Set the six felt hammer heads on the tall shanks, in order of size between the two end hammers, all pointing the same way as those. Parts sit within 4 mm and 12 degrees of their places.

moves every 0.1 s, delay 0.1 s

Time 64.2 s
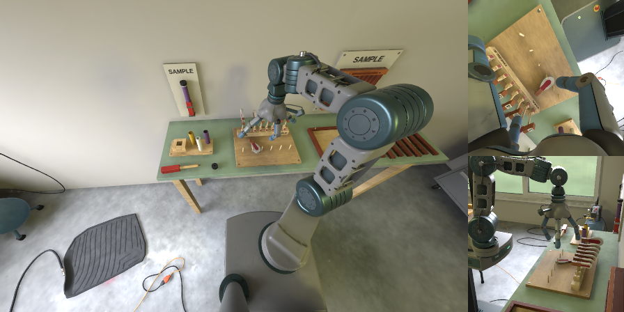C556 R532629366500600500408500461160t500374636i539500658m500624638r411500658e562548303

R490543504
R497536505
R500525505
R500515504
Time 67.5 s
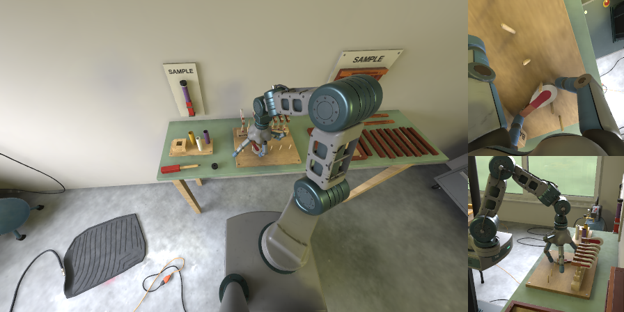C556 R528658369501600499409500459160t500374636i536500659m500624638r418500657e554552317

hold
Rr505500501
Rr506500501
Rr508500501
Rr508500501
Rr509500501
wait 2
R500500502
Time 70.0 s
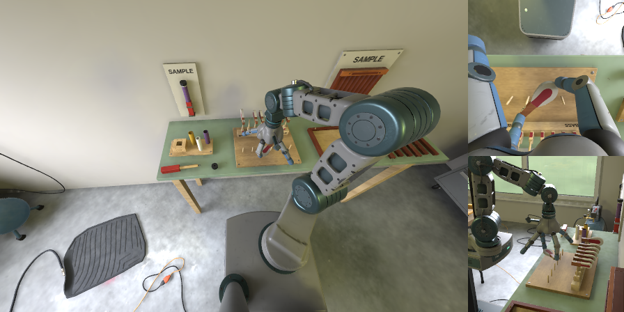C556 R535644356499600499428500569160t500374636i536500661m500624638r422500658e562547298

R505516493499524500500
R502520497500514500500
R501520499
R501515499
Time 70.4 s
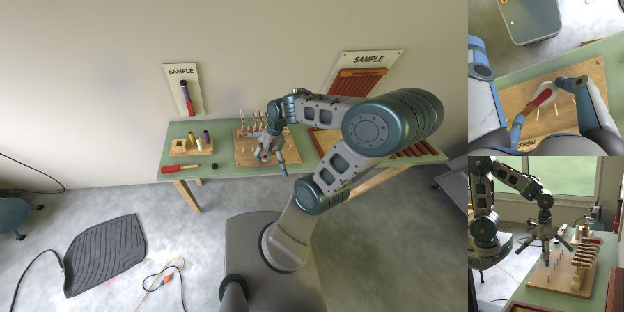C556 R537651353498600499451500587160t500374636i536500661m500624638r422500658e564547298

R499510500
R499505500
hold
hold
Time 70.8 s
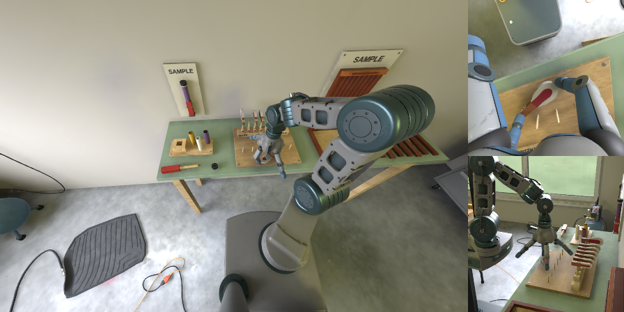C556 R537655353498600499451500587160t500374636i536500661m500624638r422500658e562547301

hold
R500502500
R500505500
R500506500
R500504500
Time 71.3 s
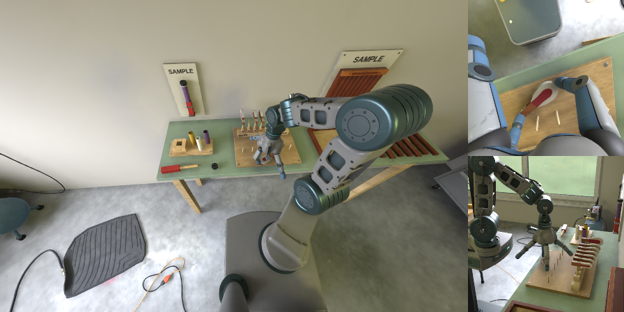C556 R537657353498600499451500587160t500374636i536500661m500624638r422500658e562548302

R500502500
R500501500
R500501500
hold
hold
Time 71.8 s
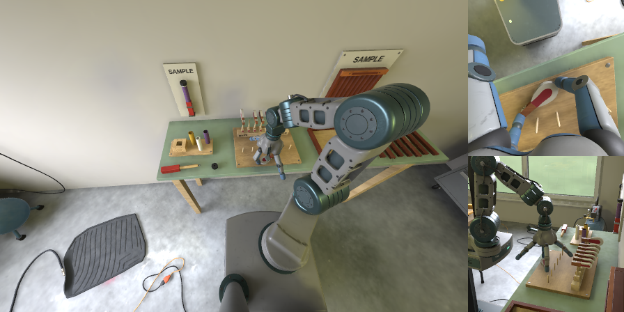C556 R537657353498600499451500587160t500374636i536500661m500624638r422500658e561548302

Ri508500500r497500501
Ri510500500r499500501
Ri510500500r499500501
Ri505500498r495500500
Rr493500499
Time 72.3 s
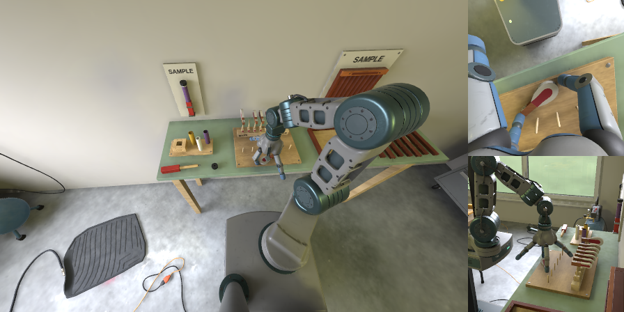C556 R537657353498600499451500587160t500374636i546500661m500624638r420500659e561548302

Ri501500498r494500499
Ri499500498
Ri499500498
hold
hold
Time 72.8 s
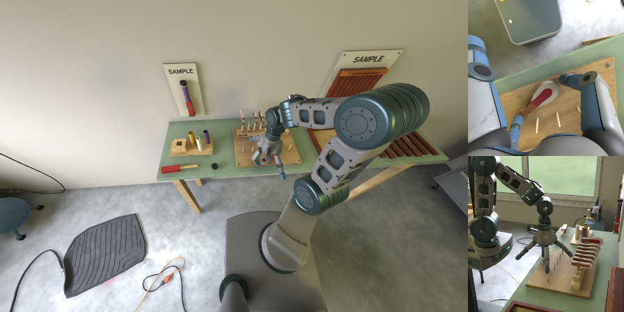C556 R537657353498600499451500587160t500374636i545500658m500624638r414500658e561548302

R502500500503500501500
R503500499507499502500
R503499498510499504500e516499480
R502498498512500506500
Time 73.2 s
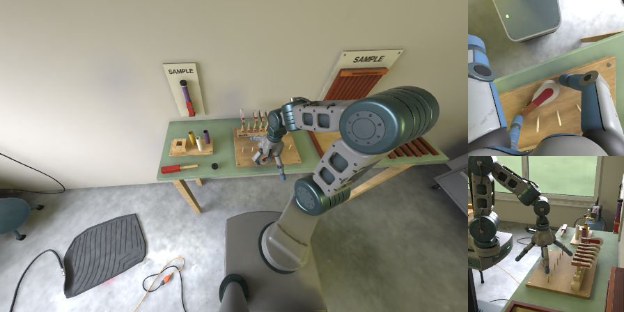C556 R538657353496600505450493586160t500374636i545500658m500624638r414500658e563547300

R502498497515500508500
R501500497516500509500
R502501497517500510500
R502501498517500510500
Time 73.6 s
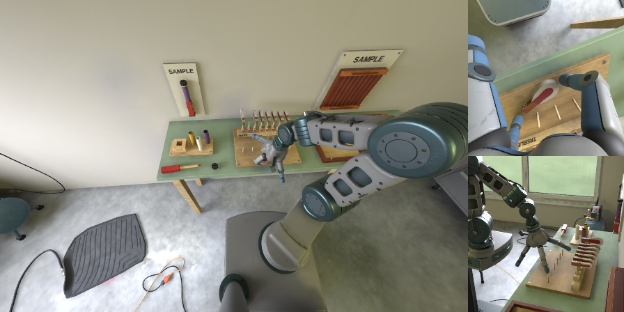C556 R538657353483594530453466581160t500374636i545500658m500624638r414500658e574547286

R502501497516500510500
R501501497516500510500
R501502497516500510500
R501503497516500509500
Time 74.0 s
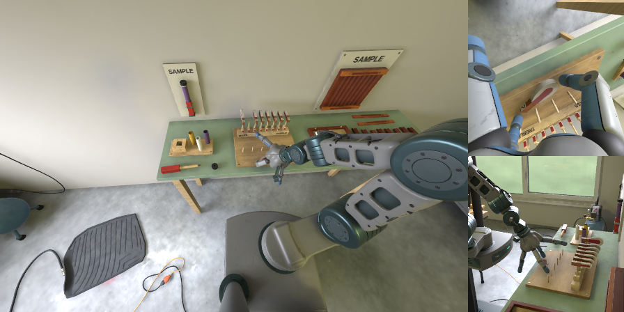C556 R538657353472583548459445572160t500374636i545500658m500624638r414500658e577548281

R501504498514500508500
R501504498513500507500
R501503499510500506500
R501502499506500504500
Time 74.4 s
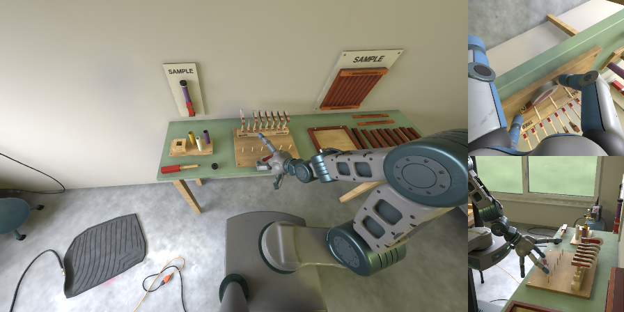C556 R538658352464568563466427559160t500374636i545500658m500624638r414500658e575550279

R501502500503500502500e500505502
R500501500e499504498
Re499503497
hold
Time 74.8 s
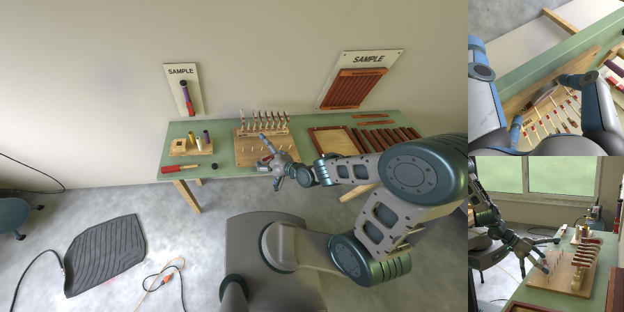C556 R538659352462565566468424556160t500374636i545500658m500624638r414500658e575553279

hold
Rm500494506
Rm500487510
hold
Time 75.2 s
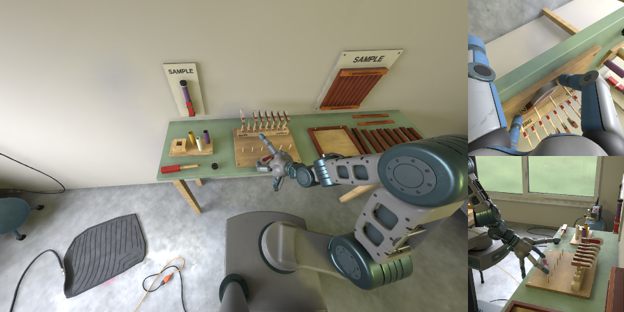C556 R538659352462565566468424556160t500374636i545500657m500619642r414500658e575553279

Rm500486510
Ri501500500m500486509
Rm500485508
Rm500485508
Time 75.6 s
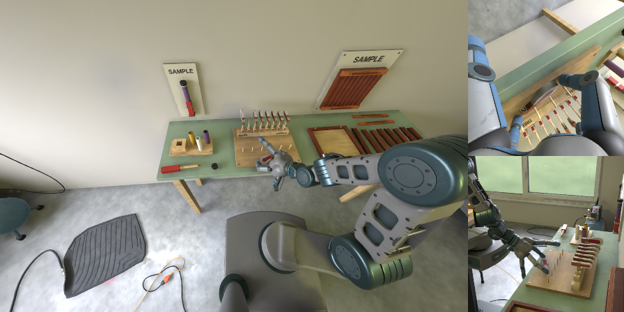C556 R538659352462565566468424556160t500374636i545500657m500602654r414500658e575552279

Rm500485507
Ri501500500m500484506
Rm500484505
Rm500484505
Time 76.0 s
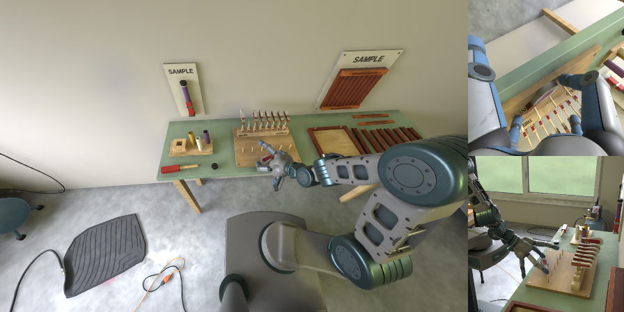C556 R538659352462565566468424556160t500374636i545500657m500583661r414500658e575553279

Ri501500501m500484504
Rm500484503
Rm500483502
Rm500483502
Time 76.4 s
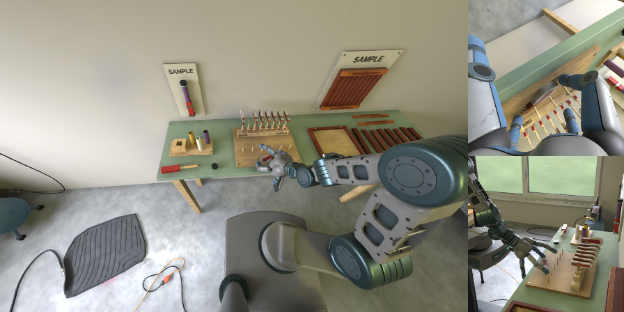C556 R538659352462565566468424556160t500374636i545500658m500566665r414500658e575552279

Rm500485500
Ri502500500m500489500
Rm500493499
Ri502500500m500494499
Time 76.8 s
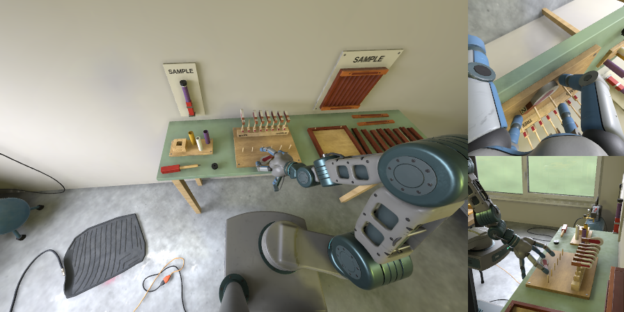C556 R538659352462565566468424556156t500374636i545500658m500549666r414500658e575552279

Ri502500499m500495499
Rm500495499
Rm500496499
Ri501500500m500496498
Ri500500501m500496498
Ri499500502m500496498
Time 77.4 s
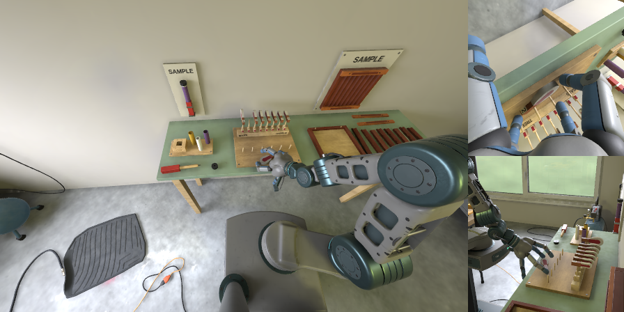C556 R538659352462565566468424556148t500374636i546500657m500541664r414500658e575553279

Ri498500502m500495498
R500500501500500500500i498500502m500495498
Ri498500501m500495498
Rm500495498
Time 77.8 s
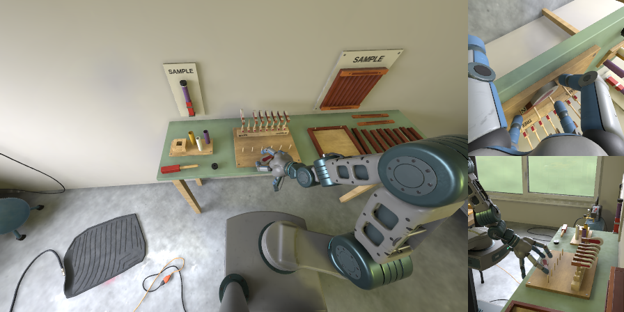C556 R538659352462565566468424556143t500374636i545500659m500536662r414500658e575552279

Ri499500499m500496498
Ri502500498m500496498
Ri505500498m500496498
Ri505500498m500497498
R500501500i504500498
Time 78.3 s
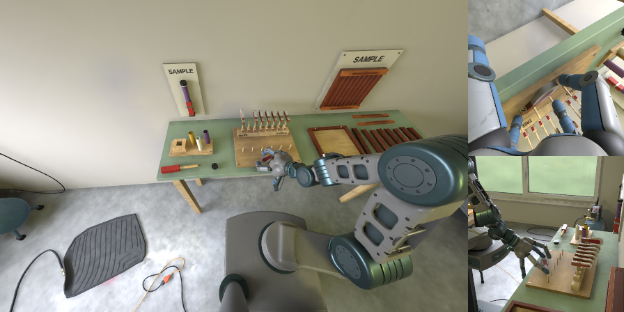C556 R538659352462565566468424556137t500374636i546500657m500530659r414500658e575553279

Ri499500500
R501502500501501500500i496500501
Ri494500503
hold
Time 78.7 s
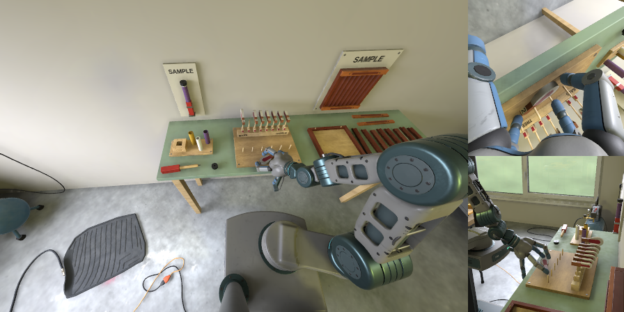C556 R538659352462564567469423556135t500374636i548500657m500528658r414500658e575553280

R501502501500500499500i494500502
Ri492500501
Ri494500499r501500500
Ri497500499r508500502
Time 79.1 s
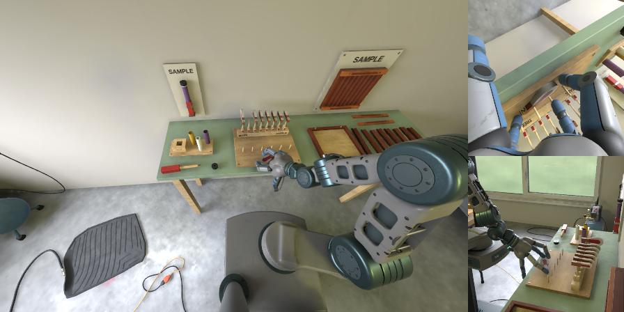C556 R538659352461564567469423556135t500374636i545500659m500528658r414500658e575553280

Ri486500498
Rr507500501
Rr505500500
Rr504500500
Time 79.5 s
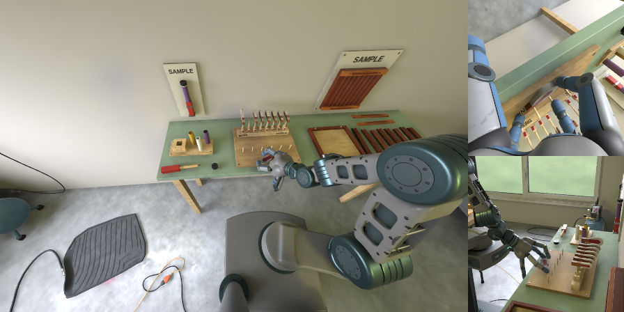C556 R538659352462564567469423556135t500374636i537500658m500528658r421500659e575553280

Rr505500500
Ri494500498r506500500
hold
hold
hold
hold
hold
hold
hold
Ri494500499
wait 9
R501501500i494499499
Ri494499499e498502494
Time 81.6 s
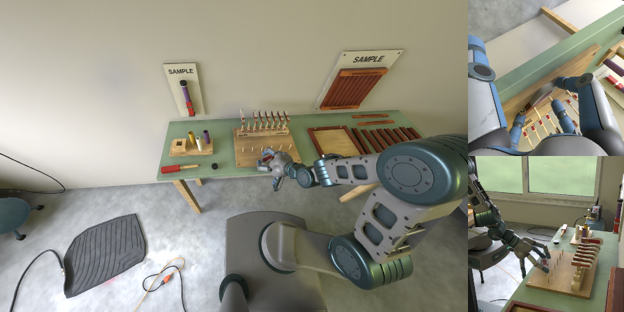C556 R538659352462564567469423556135t500374636i538500658m500528658r423500659e575553280

Ri494499499
R501501500i493499499
Ri492499498
Ri492499498
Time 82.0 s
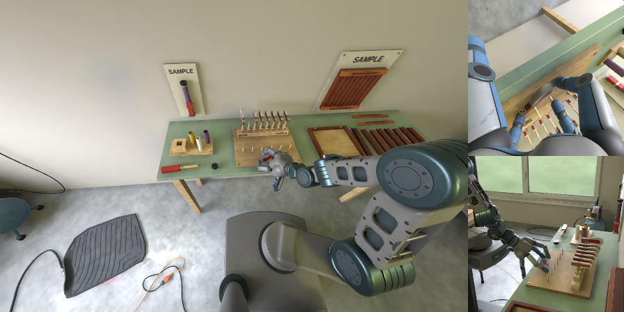C556 R538659352462564567469423556135t500374636i537500658m500528658r423500658e575553278

R500501500i491499498
Ri490500499r510500501
hold
hold
hold
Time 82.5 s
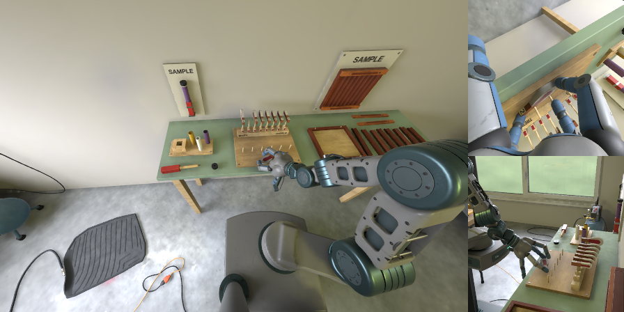C556 R538659352462564567468423556135t500374636i536500659m500528658r423500658e575553278

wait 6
R500500501
R500498501
R500496500
R499494500e499500489
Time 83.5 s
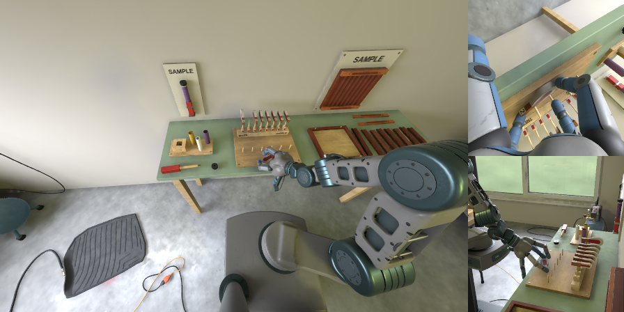C556 R539658352462564567468423556135t500374636i536500660m500528658r423500658e575553277

R500493500i490500498
R500493500
hold
R500498500i490500498
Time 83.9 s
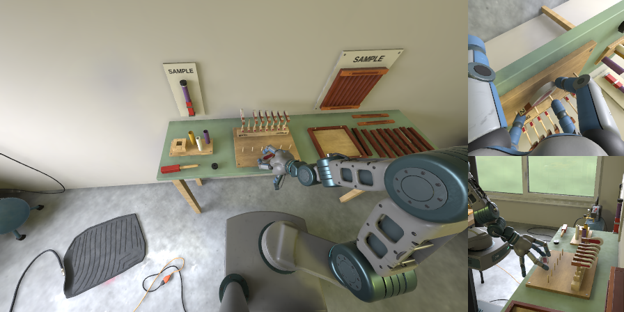C556 R538655352463564567468423556135t500374636i536500660m500528658r423500658e575552273

hold
hold
hold
R500500500497498499500
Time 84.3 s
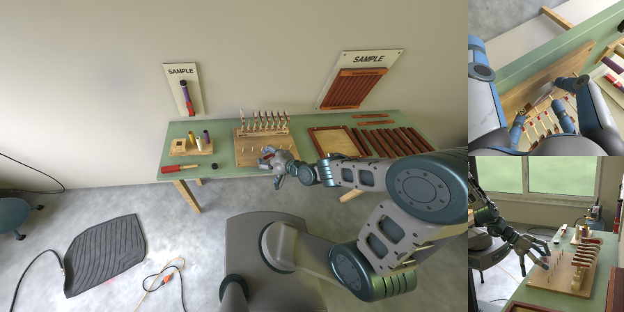C556 R538655352463564567468423556135t500374636i536500660m500528658r423500658e575552273

R501498500494495497500
R501495500491492495500
R502493499489490493500
R502490499488489492500
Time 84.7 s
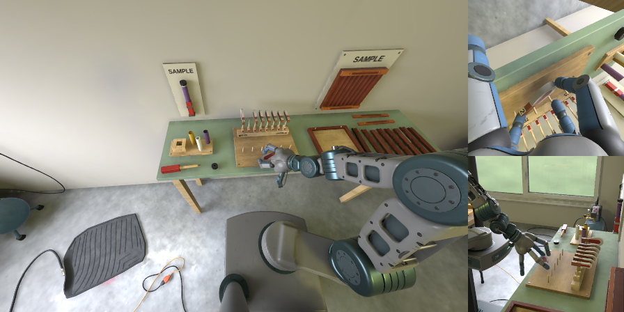C556 R539653352461574555457433561135t500374636i536500660m500528658r423500658e577551272

R502489499487489491500
R502488500487488490500
R502487501488488490500
R502488502488489490500
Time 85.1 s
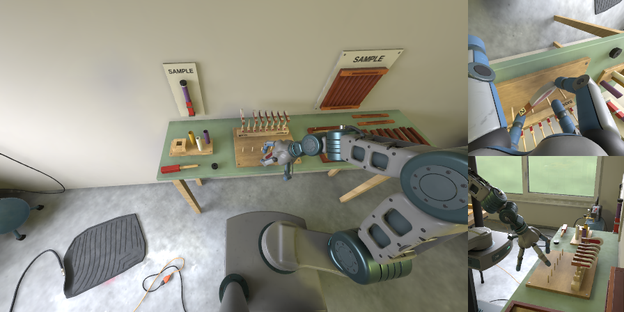C556 R540649351464586536441449562135t500374636i536500660m500528658r423500658e578550272

R501490502489489489500
R500493504489489488500
R500495505490489488500
R500497506490488488500
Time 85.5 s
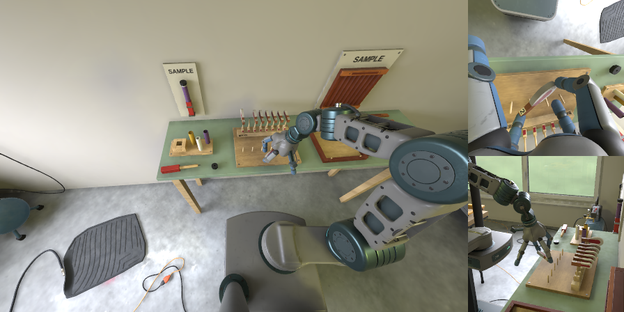C556 R541645352476596515423472557135t500374636i536500660m500528658r423500658e577550282

R500499506491488487500
R500501506492489487500
R500501506492489487500
R500501507493489486500
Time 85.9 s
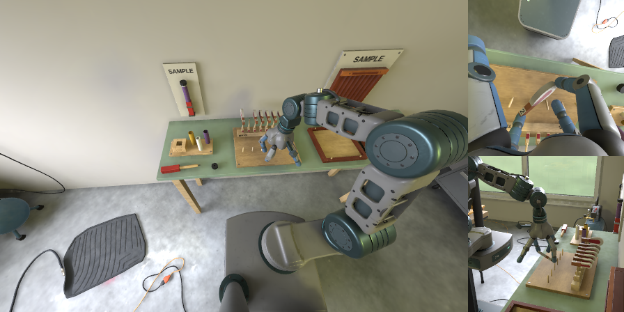C556 R542645354492600500411493545135t500374636i536500660m500528658r423500658e572552293

R499501507493489485500
R499501507494489485500
R500501506495489485500
R500502505496489485500
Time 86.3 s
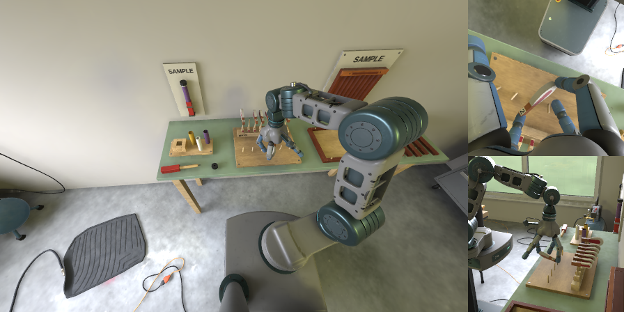C556 R542645356511599491406513532135t500374636i536500660m500528658r423500658e566553301

R500502504496489484500
R500502504497488484500
R501502503498488484500
R502503501498488483500
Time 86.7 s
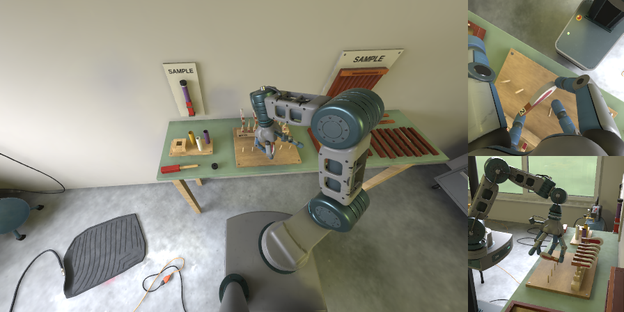C556 R543646358533594490407534515135t500374636i536500660m500528658r423500658e555555309

R502504500499489483500
R502505500500489483500
R503506499500489484500
R502505499500491487500
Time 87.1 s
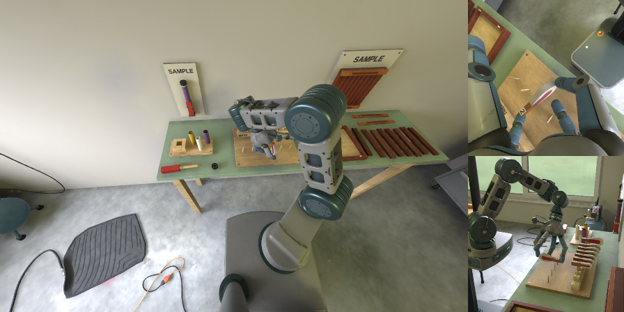C556 R544647358556582496417556498135t500374636i536500660m500528658r423500658e539557315

R501503499501493490500
R501502500
R501502500
R501502500
